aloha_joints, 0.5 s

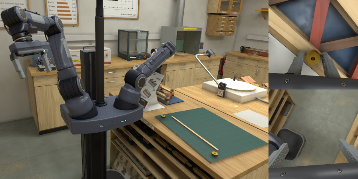R joints 25 -25 -7 94 2 89 -66, 254 -389 441, 35 20 -91, 50 -86 0, 110. L joints 103 40 -42 82 48 60 -28, -234 598 74, 0 0 -100, 78 63 0, 38. Torso joints 587. Base. Camera 1159 -488 675, -80 50 -33, 51 86 4
[1.789, 0.704, -0.739, 1.423, 0.837, 1.039, -0.487, 0.35, 0.441, -0.437, -0.124, 1.648, 0.033, 1.555, -1.150, 1.00, 0.587, 0.000, 0.000, 0.000]

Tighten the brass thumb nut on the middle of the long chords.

[1.698, 0.779, -0.929, 1.413, 0.980, 1.131, 0.572, 0.35, 0.441, -0.437, -0.124, 1.649, 0.033, 1.554, -1.151, 1.00, 0.587, 0.000, 0.000, 0.000]
